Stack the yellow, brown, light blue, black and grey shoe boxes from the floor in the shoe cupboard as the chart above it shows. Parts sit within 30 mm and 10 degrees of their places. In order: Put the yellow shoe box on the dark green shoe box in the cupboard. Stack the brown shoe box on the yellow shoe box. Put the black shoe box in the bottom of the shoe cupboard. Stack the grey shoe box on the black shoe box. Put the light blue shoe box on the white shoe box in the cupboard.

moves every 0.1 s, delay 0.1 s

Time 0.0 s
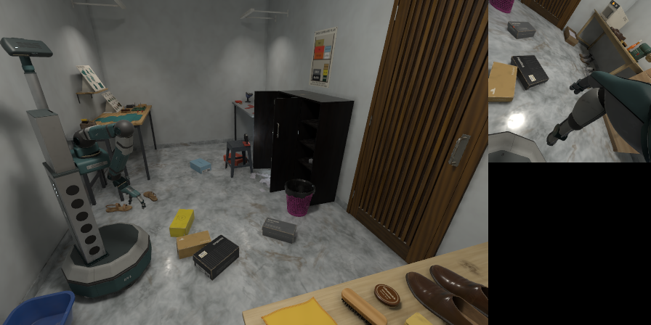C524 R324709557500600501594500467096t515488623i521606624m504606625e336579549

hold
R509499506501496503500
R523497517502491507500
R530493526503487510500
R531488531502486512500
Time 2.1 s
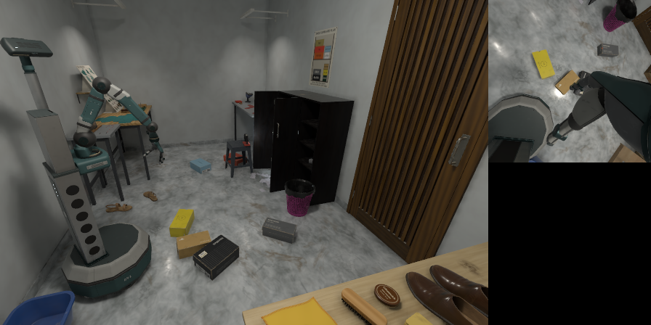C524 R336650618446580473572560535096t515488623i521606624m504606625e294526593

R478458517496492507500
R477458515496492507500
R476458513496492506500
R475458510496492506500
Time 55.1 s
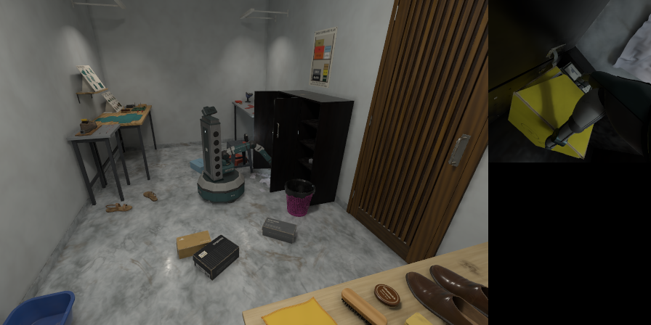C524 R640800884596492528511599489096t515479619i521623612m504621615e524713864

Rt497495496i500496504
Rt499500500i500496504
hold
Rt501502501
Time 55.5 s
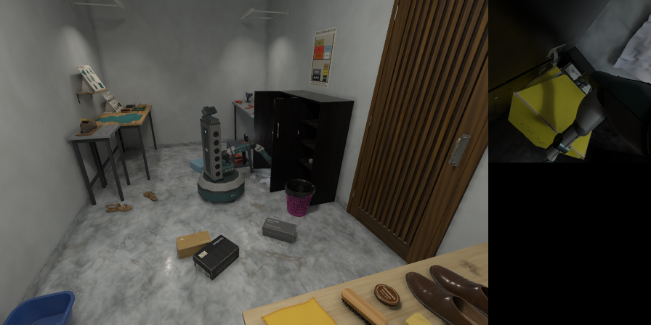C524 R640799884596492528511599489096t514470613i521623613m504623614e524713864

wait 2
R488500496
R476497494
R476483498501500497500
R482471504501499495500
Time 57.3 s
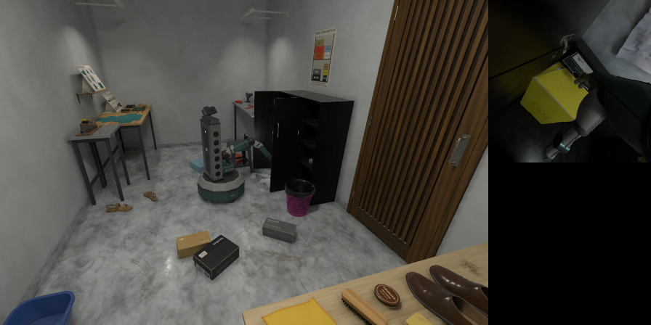C524 R636783887595488530516598491096t515471613i521623614m504623615e519700864

R457484487499501506500
R464485489499501505500
R474489492499500504500
R484493494499500503500
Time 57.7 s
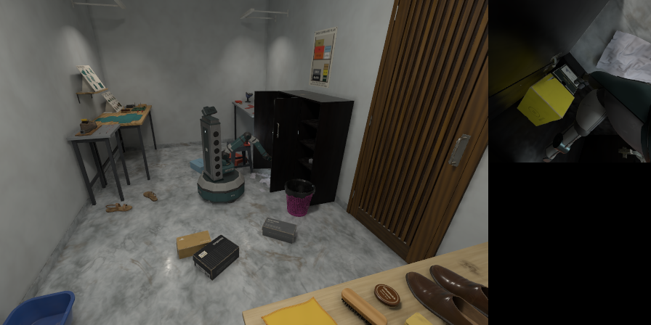C524 R617777881596496529508599489096t515471613i521622614m504623615e508684861

R492496497
R496498499500500501500
hold
hold
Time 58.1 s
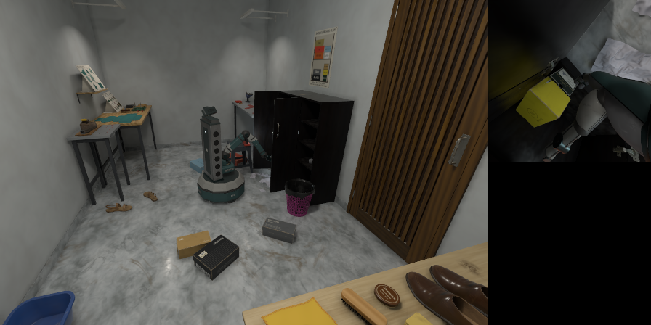C524 R613775880596499529505599488096t515471613i521623614m504623615e505680860

R500500499
hold
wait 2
R468493494491495506500t500497498i500502498m500502498
R436485487483489513500t500496497i500504496m500504496
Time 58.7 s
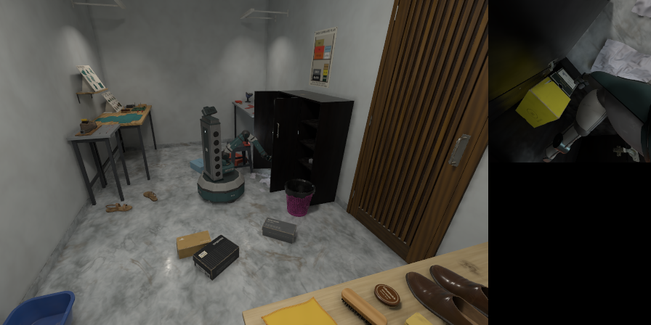C524 R611776879596501530503599487096t515471613i521623614m504623615e505680860

R423481484480485516500
R424484486480483517500t500496496i500504496m500504496
R426483489480480517500i500503498
R431484492481477516500t500497497i500503498m500503498
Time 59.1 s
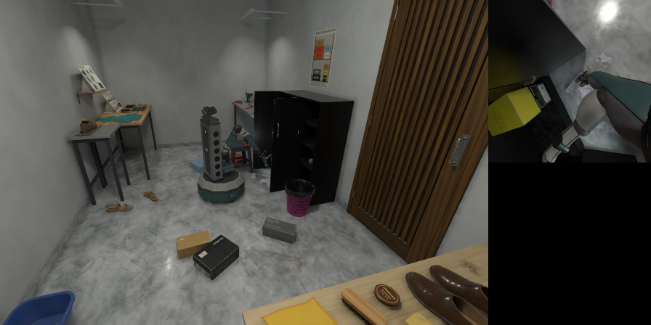C524 R578769873583532545488590458096t515466609i521627609m504628610e482663855

R441486497482474515500
R451488501483472513500t500499498m500502499
R462490506485470511500m500501499
R471492510487469510500
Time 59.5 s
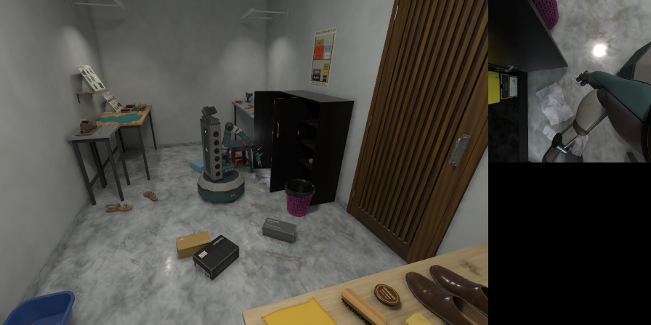C524 R551764873549562561497571430096t515464606i521629607m504630608e457655851

R479493514488467508500
R483494515489467507500
R485495515490467507500
R485495515491467506500
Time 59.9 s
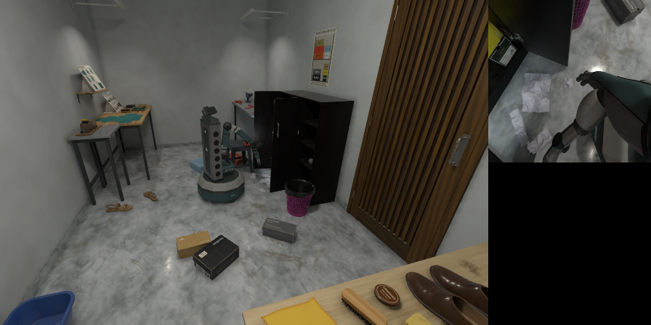C524 R543762878515575564522561424096t515464606i521629607m504631608e455655850

R485495515492467506500
R484495515493466506500
R484495515494466506500
R484495513494466506500
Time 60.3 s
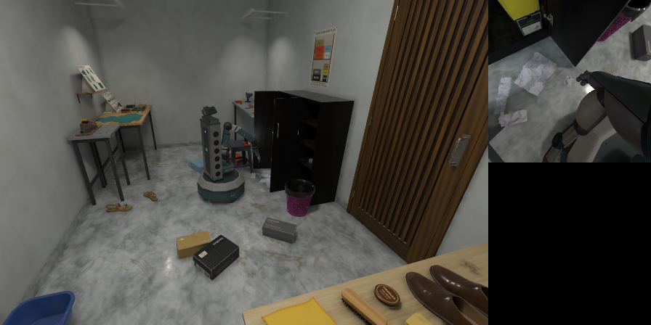C524 R535760883478582553553556436096t515464606i521630607m504631608e455655851

R485496513495467507500
R484496513496467507500
R484496512496466507500
R484496511497466507500
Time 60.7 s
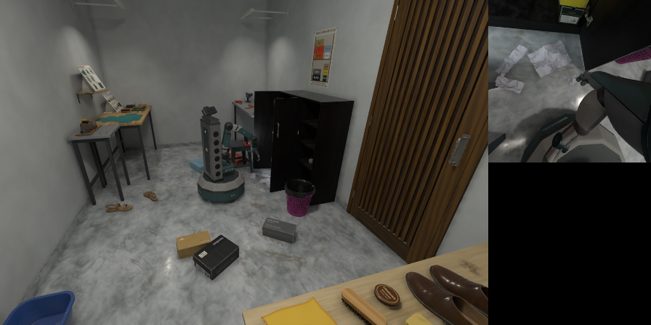C524 R527758887449581528573558464096t515464606i521630607m504631608e458655853

R484497510498466507500
R483497509498467507500
R483497508499467507500
R483496508499467507500
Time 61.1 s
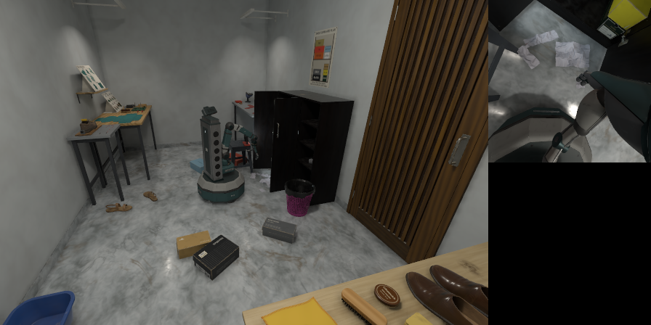C524 R519757891435576495576565501096t515464606i521630607m504631608e460656856

R483497507500467508500
R484497506500469508500
R491498503500481505500
R498499500500493502500
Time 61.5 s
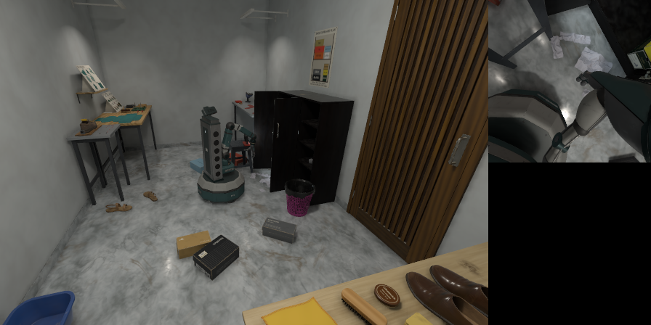C524 R511755893437568463559573534096t515464606i521630607m504631608e462656859

R501500498
hold
hold
hold
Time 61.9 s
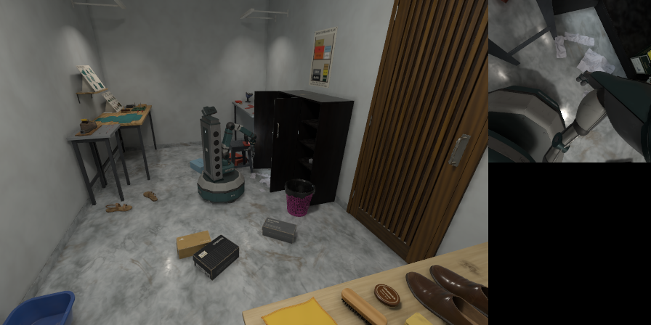C524 R511755892437568463558573535096t515464606i521630607m504631608e462656859

R500501500
hold
hold
R500500499
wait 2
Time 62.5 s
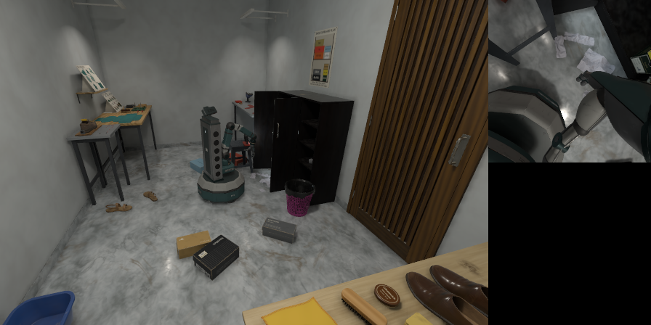C524 R511755892437568463558573535096t515464606i521630607m504631608e462656859

B500500499
B500500494
B499500486
B498500477
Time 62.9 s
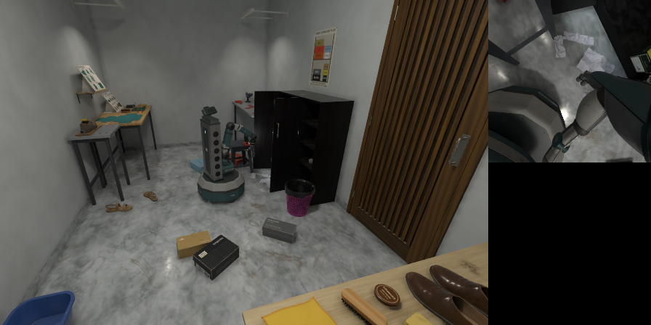C524 R512755891436568463559573534096t515464606i521630607m504631608e462656859

B497500470
B497500463
B496500457
B496500451
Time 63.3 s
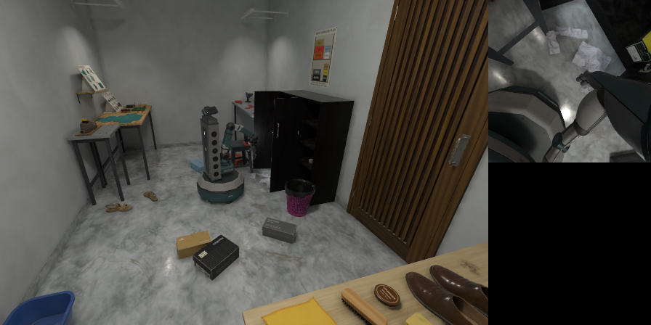C524 R515755883433568470562573528096t515464606i521630607m504631608e463656855

B495500445
R501500499 B495500439
B494500434
B494500429
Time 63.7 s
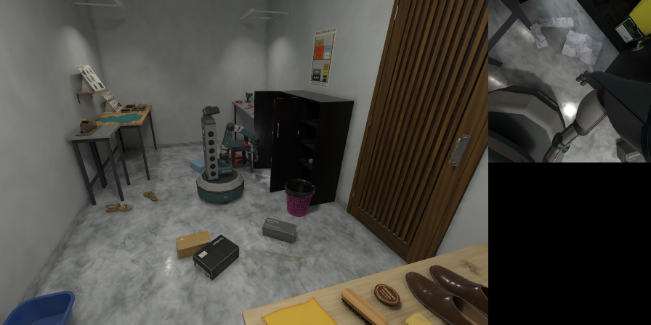C524 R520755867429568482566573517096t515464606i521630607m504631608e463656849

B494500425
R500500500500501500500 B494501422
B493501420
B493501418
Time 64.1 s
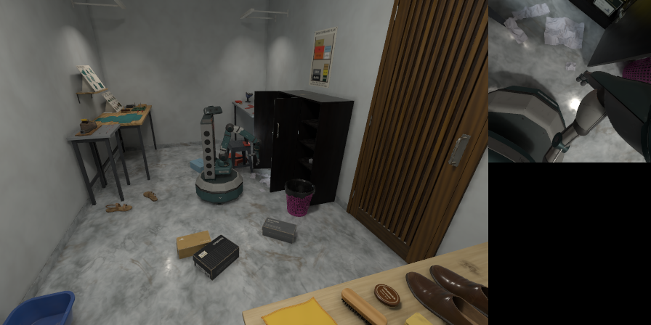C524 R521755842427568501568573499096t515464606i521630607m504631608e461656839

B493501416
B493501415
B493501416
B493501416
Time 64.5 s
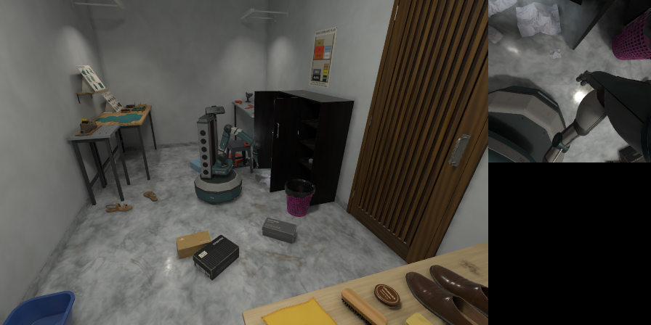C524 R516755821429568517566573484096t515464606i521630607m504631608e458656832

B493501417
B493501420
B493501423
B494501427
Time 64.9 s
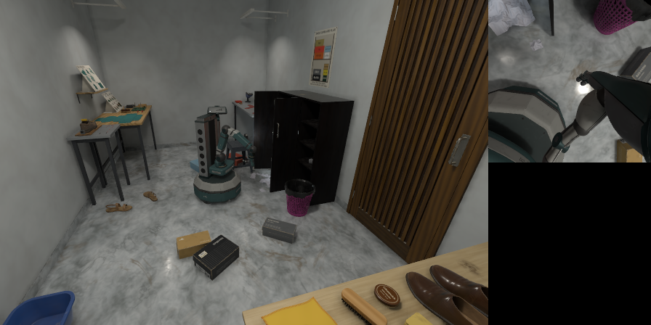C524 R506755799435568534560573468096t515464606i521630607m504631608e453656824

B494500430
B495500434
B495500439
B495500445
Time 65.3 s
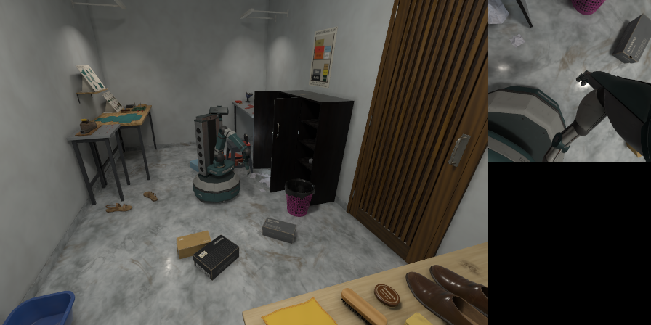C524 R494755784443568547552573457096t515464606i521630607m504631608e446656819

B496500451
B497500458
R501500501 B497500464
B497500471
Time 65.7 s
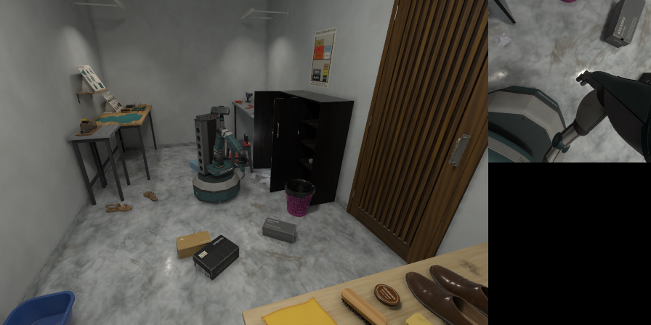C524 R484755775451568554546573450096t515464606i521630607m504631608e441656816

B498500479
R500500500500499500500 B499500486
hold
R501500501 B503500494
